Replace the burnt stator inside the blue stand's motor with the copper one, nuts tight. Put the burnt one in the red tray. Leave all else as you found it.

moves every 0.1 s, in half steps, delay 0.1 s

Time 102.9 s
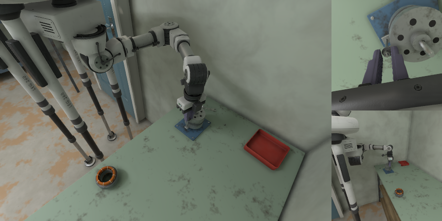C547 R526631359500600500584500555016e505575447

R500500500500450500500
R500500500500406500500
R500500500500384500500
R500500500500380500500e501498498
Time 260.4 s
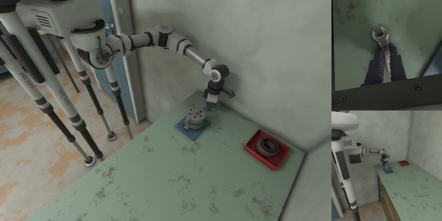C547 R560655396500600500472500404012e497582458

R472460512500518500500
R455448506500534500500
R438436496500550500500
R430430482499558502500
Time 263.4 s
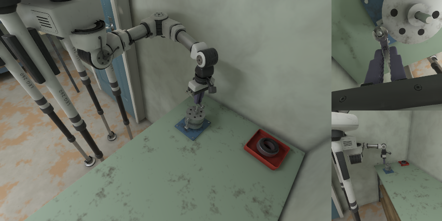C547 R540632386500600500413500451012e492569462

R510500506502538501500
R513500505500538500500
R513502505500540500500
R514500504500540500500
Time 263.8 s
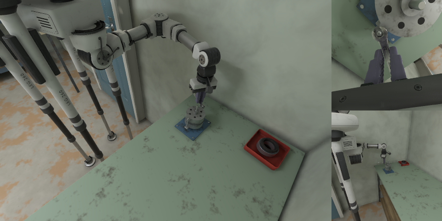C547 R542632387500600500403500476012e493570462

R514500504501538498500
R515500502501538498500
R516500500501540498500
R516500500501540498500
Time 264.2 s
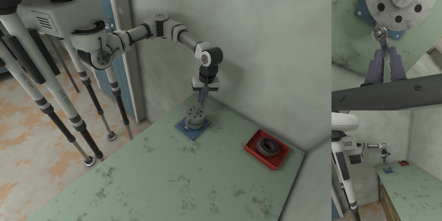C547 R544632387499600500400499503012e493570462

R517502498501540498500
R515502497501540498500
R516502496501540498500
R516502496501540498500
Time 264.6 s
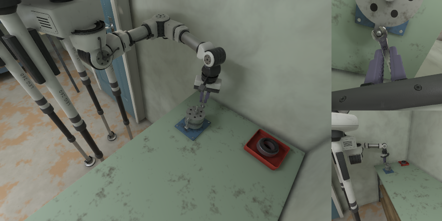C547 R547632387499600500406499534012e495571460

R517502494501540498500
R516502493501542498500
R517502491501542498500
R515502490499542497500
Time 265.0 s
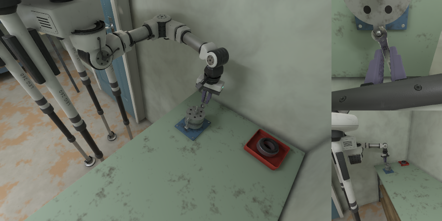C547 R549632386499600500417499556012e496571459

R515502490499542497500
R514502488498542499500
R514502488501542498500
R513500487501542498500
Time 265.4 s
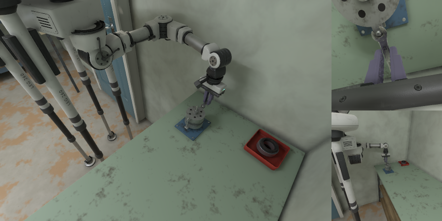C547 R551632385499600500435499576012e498571457

R513502487499536497500
R510502487499530497500
R508502491499520497500
hold
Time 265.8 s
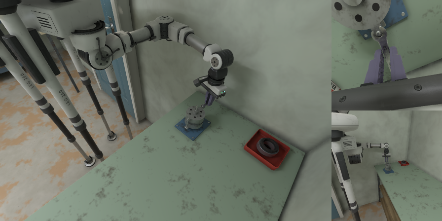C547 R552632383499600501452499588012e499571455

hold
R505502496499498497500
R503500499499490497500
R502498504497486498500
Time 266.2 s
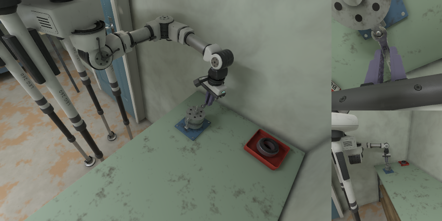C547 R552632383499600501450499587012e499571455

R504492509498482499500
R506478510499480497500
R504464505499478497500
R493454491497458494500
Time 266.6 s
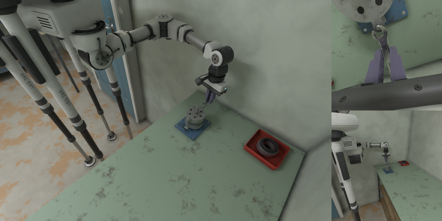C547 R553628385500600500440500580012e498570456

R482450475496432491500
R474456466494416490500
R471466459492410490500
R468476460488408493500
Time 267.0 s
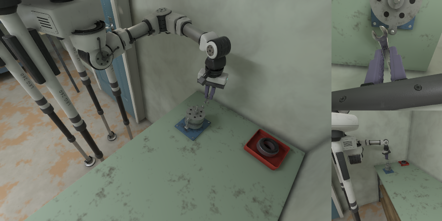C547 R549619380507600499408507539012e497563457

R468482460485408494500
R470486461486408496500
R469490463484408500500
R469496463483406502500
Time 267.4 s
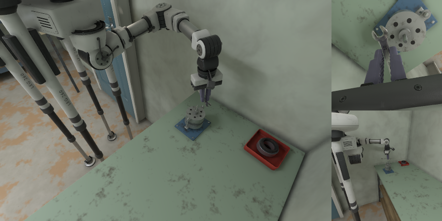C547 R542615371513599497405511470012e497558455

R469498466485406503500
R469500466485408505500
R469502463487408506500
R469504463487406506500
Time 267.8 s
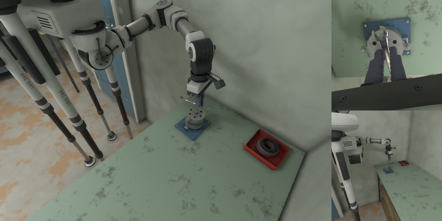C547 R535615363513599495447503415012e499555452

R466508464488406509500
R466514464489408510500
R466518464491408511500
R466528464493406512500e520498466
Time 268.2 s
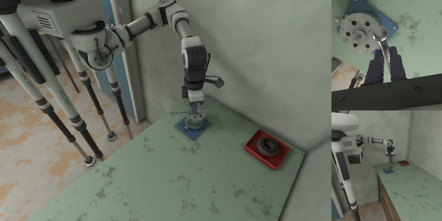C547 R528617355510599496514495401012e502551446

R466536466495408513500e522502462
R473546475500414512500e523506465
R481552482503426511500e521510468
R488546488500450507500
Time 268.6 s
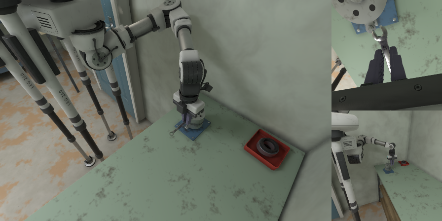C547 R521626349503600499573498431012e507551438

R495532497501474503500
R499516502
R500504500
R500498500500500500500
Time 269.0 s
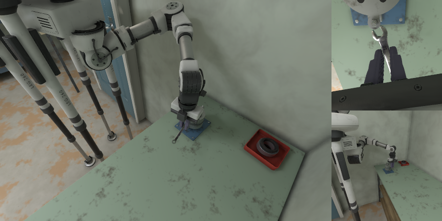C547 R520632348500600500584500445012e509553435

R500498500
hold
R502498501
R502498504499498502500
R503498506
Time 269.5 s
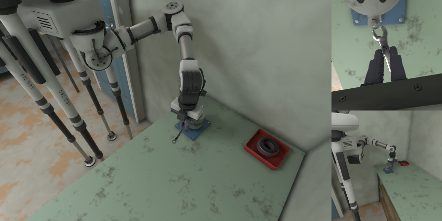C547 R520631348500600500584500446012e509553435

R504500509
R504500509
R503500511
R504500509
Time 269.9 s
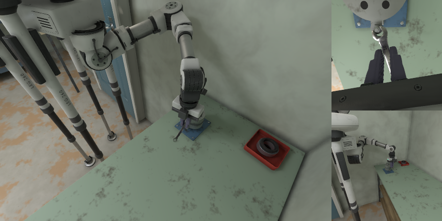C547 R521631350499600500584500446012e508553437

R502500508
R501500505
hold
hold
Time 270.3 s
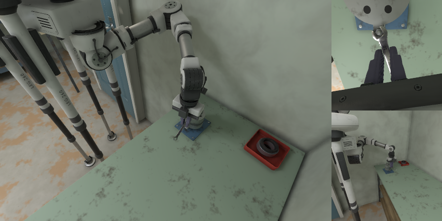C547 R521631351500600499584500446012e507553438

R498500503501508498500
R495500504501518498500
R493500508502528501500
R492500509502534501500
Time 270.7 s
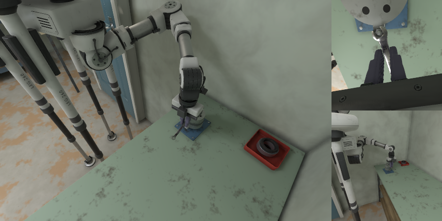C547 R521631352500600500579500439012e507553439

R491500511500538500500
R491500511501540498500
R493500512503538499500
R493500512502538501500
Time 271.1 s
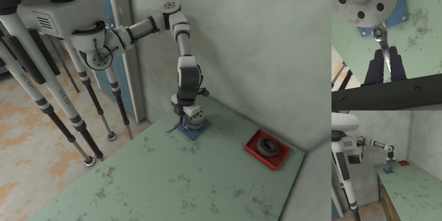C547 R518632354500600500557500418012e506554441

R495500513502540501500
R495500513501540498500
R496500514501538498500
R496500514503538499500e495510513
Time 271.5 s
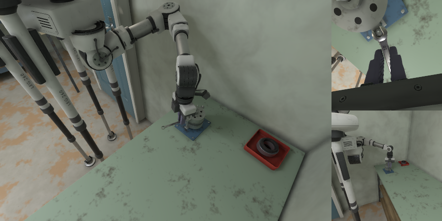C547 R517632355500600499535499406012e505555443

R497500517503540499500
R497500517503540499500
R500500516502540501500
R500500516502540501500
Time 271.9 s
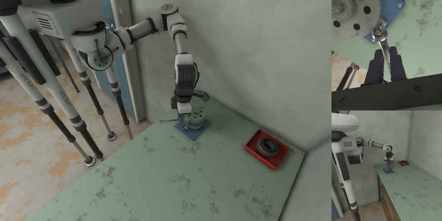C547 R517632358500600500508500400012e504557446

R502500517503540499500
R502500517501540498500
R503500518503540499500
R506500517503540499500
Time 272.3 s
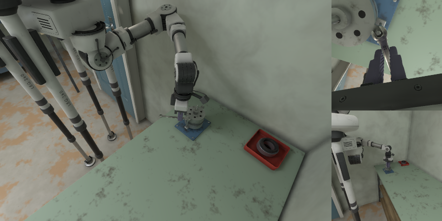C547 R516632360500600499481499402012e502558448

R506500517503540499500
R506500517503540499500
R508500518503542499500
R510500518502542497500
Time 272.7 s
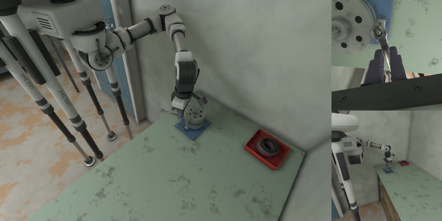C547 R517632363499600499455499411012e501559450

R510500518502542497500
R511500516504542498500
R513500517503542499500
R514500515503542499500
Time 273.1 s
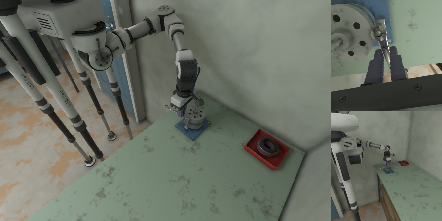C547 R518632365499600499430499429012e499560453

R514500515504542498500
R517500515502542497500
R518500513502544497500
R518500513504542498500
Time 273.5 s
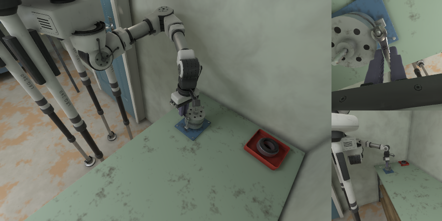C547 R520632367499600499413498451012e499561454

R517500510502536497500
R516500509502530497500
R514500508502520497500
R510500506502512497500
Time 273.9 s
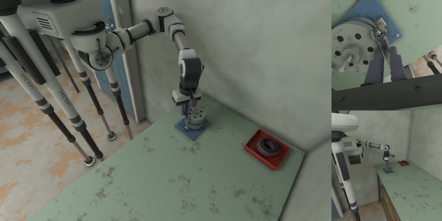C547 R522632368499600499406498465012e499562454

hold
hold
R507500504502500497500
R503500502502490497500e502504501
R498498503502484497500
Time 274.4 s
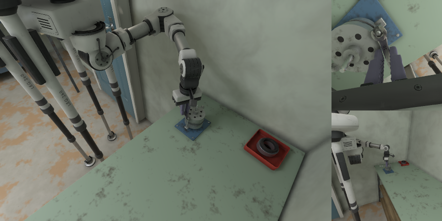C547 R522632368499600499406499465012e499562454

R495494504501484498500
R493480508
R491468504501502498500
R473464479499522495500
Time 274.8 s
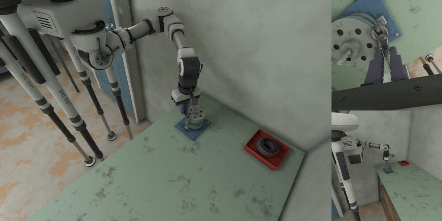C547 R521630368500600500410500456011e498561455

R454470452497542489500
R437490433496562486500
R425510426496574486500
R415524427498578487500
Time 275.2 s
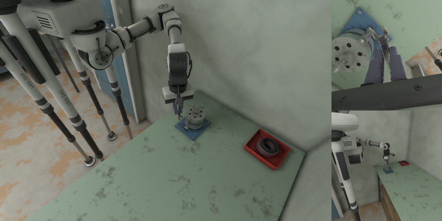C547 R511624360507600497401507485011e501558451

R413530430501576491500
R413536435500570496500
R410542440503562499500
R410546444505550503500
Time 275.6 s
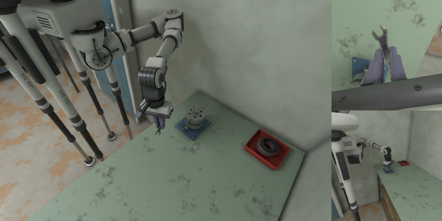C547 R493631345511599492409514540011e510560436

R409550449508540507500
R409556458510528511500
R413560467511518509500
R430554482509510508500
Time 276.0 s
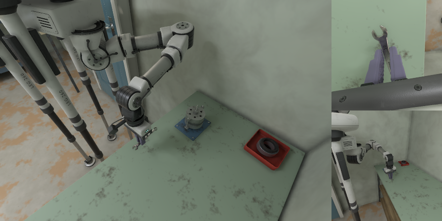C547 R471643333503600496427505568011e520568405

R447546495506504506500
R471536502503500502500
R492528502
R500520500
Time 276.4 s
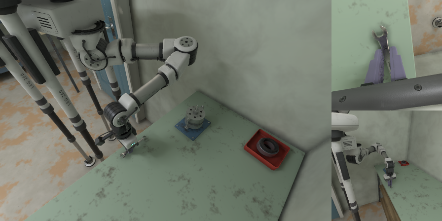C547 R461652331501600500429500571011e520573396

R503512499
hold
R500500500
hold
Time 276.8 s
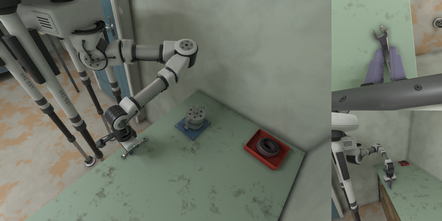C547 R462655331501600500429500570011e520575396

hold
R500500500500500500538
hold
hold
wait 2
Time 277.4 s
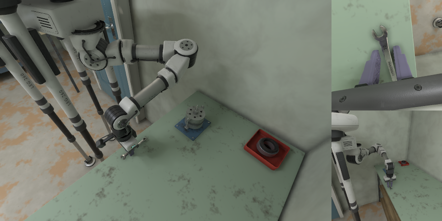C547 R461655331501600500429500570030e520575396

hold
R500498500
R500488500
R501474498
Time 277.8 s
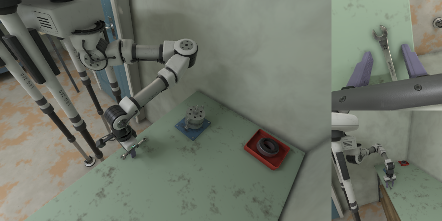C547 R461654331501600500429500570049e520574396

R506454490494500499500
R511434477489500496500e498474515
R517420464482500492500
R522412450477500489500
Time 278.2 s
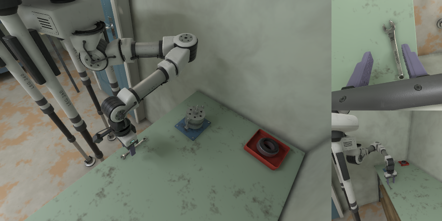C547 R463643328503600494429506570049e520570398

R526410444474500489500
R527416442474500489500
R525422445477500489500
R521430452482500492500
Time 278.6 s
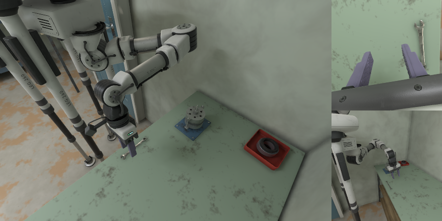C547 R469625316512596475430526567049e519562400

R515450467487500495500
R508470482
R505486491
hold
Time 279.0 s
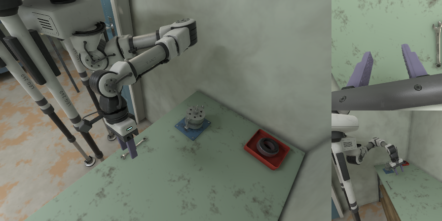C547 R472615310515594468431533565049e518557400

hold
hold
hold
hold
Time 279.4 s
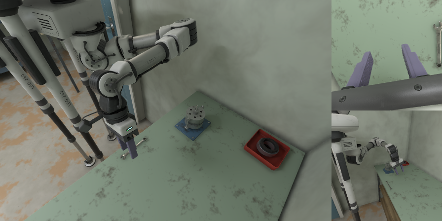C547 R472615310515594468431533565049e518557400

hold
hold
hold
hold
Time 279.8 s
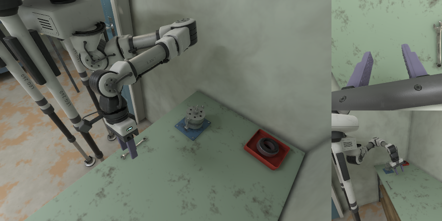C547 R472615310515594468431533565049e518557400

done
